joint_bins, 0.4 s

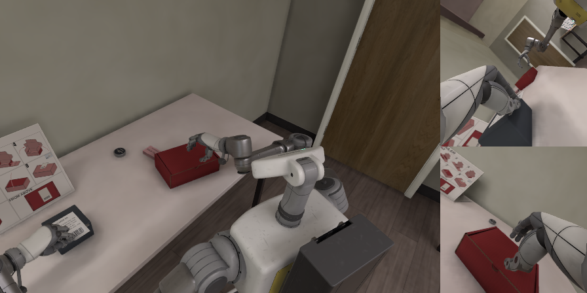R joints 63 46 -61 136 19 -80 76, 586 -7 923, 41 23 -88, 81 35 47, 50, tips 13 18 134, 25 83 136, 7 83 136, -12 84 132. L joints -5 58 41 95 134 -91 -65, 444 525 865, 37 -58 -73, -22 71 -67, 0, tips 17 -43 134, 18 -57 136, 7 -48 72, -11 -44 63. Torso joints 535. Base. Camera -258 470 1748, 64 -45 -62, -52 -85 9

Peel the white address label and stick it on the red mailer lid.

128 128 128 128 128 128 128 121 128 128 128 128 128 128 128 128 128 128 128 128 132 138 135 131 135 130 143 0 129 128 128 128 128 128 128 128 127 128 127 127 128 128 128 128
